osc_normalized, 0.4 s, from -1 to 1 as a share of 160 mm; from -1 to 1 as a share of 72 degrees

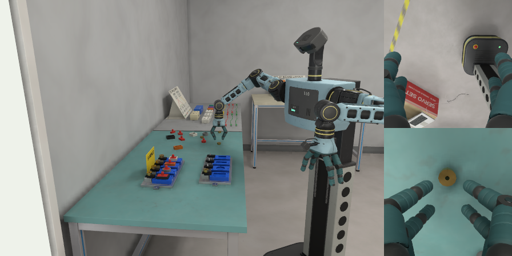R 253 -621 48, 0 0 -100, 90 -44 0, 36, tips 19 -26 131, 19 26 131, -19 26 131, -19 -26 131. L 373 399 199, 0 0 -100, 0 -100 0, 112, tips 19 66 131, 19 -66 131, -19 -66 131, -19 66 131. Base. Camera 1130 1126 621, -35 -90 -25, -93 37 -3

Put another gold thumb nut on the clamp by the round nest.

[0.001, -0.004, -0.127, 0.000, 0.000, 0.000, 0.35, 0.000, 0.000, 0.000, 0.000, 0.000, 0.000, 0.000, 0.000, 0.000, 0.000, 0.000, 0.000, 0.000, 0.000, 0.000, 0.000, 0.000, 0.000, -1.00, 0.000, 0.000, 0.000, 0.000, 0.000, 0.000, 0.000, 0.000, 0.000, 0.000, 0.000, 0.000, 0.000, 0.000, 0.000]
